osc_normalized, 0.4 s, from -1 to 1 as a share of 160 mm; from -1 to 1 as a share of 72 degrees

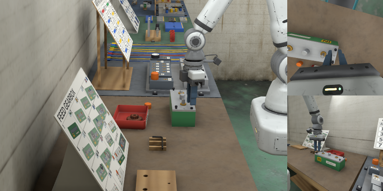R 396 32 99, 0 0 -100, -37 93 0, 20. Base. Camera 408 1660 672, 9 -94 -33, -99 -10 1

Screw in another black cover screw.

[0.055, -0.155, 0.134, 0.001, -0.002, 0.550, 0.63, 0.000, 0.000, 0.000]
